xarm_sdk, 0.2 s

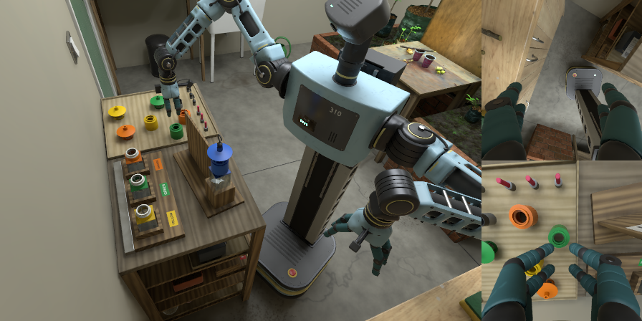R 284 -551 971, 1 0 -100, 45 89 1, 21, tips 18 -18 131, 19 18 131, -19 19 131, -19 -19 131. L 339 276 1070, 0 0 -100, 0 -100 0, 112, tips 19 66 131, 19 -66 131, -19 -66 131, -19 66 131. Base. Camera 784 278 1708, -51 -45 -74, -70 71 5
right.set_servo_cartesian([283.5, -551.1, 970.9, 179.7, 0.2, 153.2])
right.set_gripper_position(157)
right.move_thumb(18.5, -18.5, 130.8)
right.move_index(18.6, 18.4, 130.8)
right.move_middle(-18.6, 18.6, 131.0)
right.move_ring(-18.6, -18.8, 130.8)
left.set_servo_cartesian([339.5, 276.4, 1069.7, -179.9, 0.1, 0.0])
left.set_gripper_position(850)
left.move_thumb(18.6, 66.1, 131.0)
left.move_index(18.6, -66.1, 131.0)
left.move_middle(-18.6, -66.1, 131.0)
left.move_ring(-18.6, 66.1, 131.0)
base.move(0.0, 0.0, 0.0)

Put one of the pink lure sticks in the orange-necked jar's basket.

right.set_servo_cartesian([284.3, -550.5, 970.9, 179.8, 0.2, 153.2])
right.set_gripper_position(161)
right.move_thumb(18.5, -18.7, 130.9)
right.move_index(18.6, 18.7, 130.7)
right.move_middle(-18.6, 18.6, 130.8)
right.move_ring(-18.6, -18.6, 130.7)
left.set_servo_cartesian([340.3, 277.0, 1069.1, -179.9, 0.1, 0.0])
